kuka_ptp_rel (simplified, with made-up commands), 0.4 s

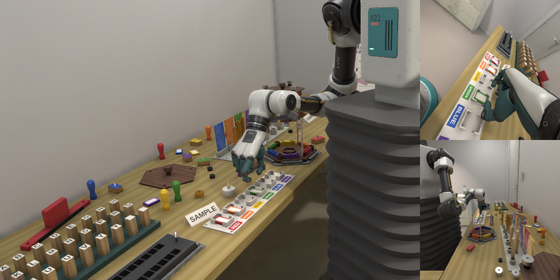R joints -25 25 136 30 -69 -11, 301 -235 49, 1 0 -100, 87 48 0, 23, tips 17 20 106, 16 73 108, 6 43 74, -10 40 66, -22 39 59. Torso joints 385. Base. Camera 842 731 546, -38 -87 -32, -90 43 -10

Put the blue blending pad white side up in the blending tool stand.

PTP_REL {A1 -0.10, A2 0.11, A3 0.17, A4 -0.01, A5 -0.01, A6 0.14}
SET_base({forward -0.1, left 0.0, turn_left -0.60})
